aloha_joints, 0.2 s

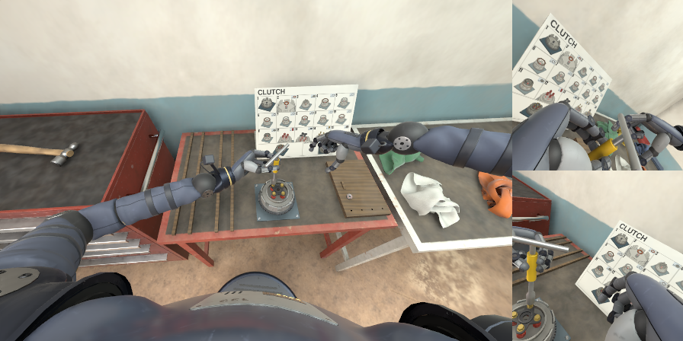R joints 102 62 -122 112 99 -20 12, 505 -165 1017, -7 35 -93, 82 55 14, 47, tips 15 4 124, 15 89 124, 6 44 74, -10 41 66, -22 39 60. L joints 32 42 -67 108 53 5 84, 470 -26 1019, -9 -100 -1, -100 9 1, 9, tips 15 -34 124, 24 -58 126, 7 -58 125, -11 -43 56, -22 -42 51. Torso joints 768. Base. Camera 123 6 1469, 58 5 -82, 8 -100 0
[0.563, 0.738, -1.167, 1.878, 0.918, 0.092, 1.458, 0.09, 0.015, -0.034, 0.124, 0.024, -0.058, 0.126, 0.007, -0.058, 0.125, -0.011, -0.043, 0.056, -0.022, -0.042, 0.051, 1.784, 1.077, -2.129, 1.957, 1.731, -0.348, 0.201, 0.49, 0.015, 0.004, 0.124, 0.015, 0.089, 0.124, 0.006, 0.044, 0.074, -0.010, 0.041, 0.066, -0.022, 0.039, 0.060, 0.768, 0.000, 0.000, 0.000]

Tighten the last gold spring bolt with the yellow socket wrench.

[0.517, 0.723, -1.130, 1.872, 0.911, 0.087, 1.431, 0.00, 0.018, -0.054, 0.116, 0.022, -0.048, 0.122, 0.006, -0.049, 0.121, -0.011, -0.043, 0.055, -0.022, -0.042, 0.051, 1.784, 1.076, -2.129, 1.957, 1.730, -0.348, 0.202, 0.49, 0.016, 0.005, 0.124, 0.014, 0.089, 0.124, 0.006, 0.043, 0.074, -0.010, 0.041, 0.067, -0.021, 0.039, 0.060, 0.768, 0.000, 0.000, 0.000]
